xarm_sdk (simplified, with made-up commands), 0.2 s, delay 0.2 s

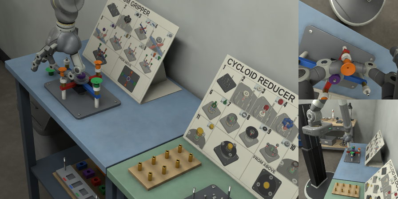R 366 128 112, -9 8 -99, -71 69 12, 12, tips 0 -20 158, 30 95 176, 0 15 161, -30 105 172. Camera 224 -1316 962, 25 80 -55, 96 -27 5
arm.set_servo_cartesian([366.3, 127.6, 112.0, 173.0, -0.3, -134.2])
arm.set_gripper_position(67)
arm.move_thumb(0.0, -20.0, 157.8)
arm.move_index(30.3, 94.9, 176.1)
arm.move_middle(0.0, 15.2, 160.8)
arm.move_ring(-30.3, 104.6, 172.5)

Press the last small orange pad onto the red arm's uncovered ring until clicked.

arm.set_servo_cartesian([366.6, 128.0, 103.3, 173.1, -0.2, -134.3])
arm.set_gripper_position(0)
arm.move_thumb(0.0, -15.1, 155.7)
arm.move_index(30.3, 95.3, 175.7)
arm.move_middle(0.0, 5.5, 155.9)
arm.move_ring(-30.3, 108.2, 169.8)
